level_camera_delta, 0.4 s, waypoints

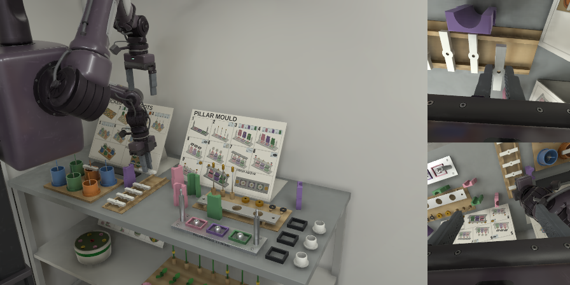R -255 308 1297, 0 100 0, -75 0 67, 110. L -282 649 1387, 11 99 -6, 50 0 86, 18. Base. Camera 729, -1 37 93, 100 3 0

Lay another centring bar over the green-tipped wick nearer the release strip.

R500500500500500500500 L443443518500500500494 B500500500
